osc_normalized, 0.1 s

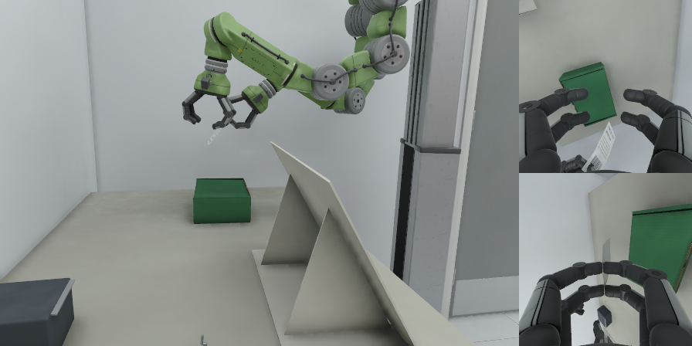R 524 115 283, 74 21 -64, -62 -17 -77, 0, tips 18 -8 129, 18 3 129, -18 4 129, -18 -8 130. L 547 283 282, 21 -7 -98, 98 -1 21, 44, tips 18 30 130, 18 -30 130, -18 -29 130, -18 30 131. Base. Camera 253 1304 364, 14 -97 -20, -99 -14 1

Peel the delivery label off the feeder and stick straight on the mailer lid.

[-0.002, 0.008, -0.073, 0.008, -0.028, 0.000, 1.00, 0.000, 0.000, 0.000, 0.000, 0.000, 0.000, 0.000, 0.000, 0.000, 0.000, 0.000, 0.000, 0.002, 0.002, -0.001, 0.000, 0.000, 0.000, 0.30, 0.000, 0.000, 0.000, 0.000, 0.000, 0.000, 0.000, 0.000, 0.000, 0.000, 0.000, 0.000, 0.000, 0.000, 0.000]
